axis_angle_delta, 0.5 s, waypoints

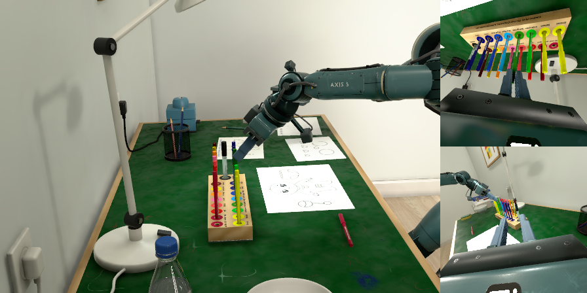R 539 -164 178, 54 84 0, 84 -54 -1, 26. L 637 222 163, 58 -24 -77, 38 93 0, 8. Base. Camera 624 1404 594, 5 -94 -33, -100 -3 -4

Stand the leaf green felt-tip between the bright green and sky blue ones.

right position: 0.0 0.0 0.0; rotation: -0.82 0.57 0.05 0.1
left position: -0.4 -0.1 -2.3; rotation: 0.33 -0.94 -0.07 1.0; gripper: 0.0
base: 0.0 0.0 0.0
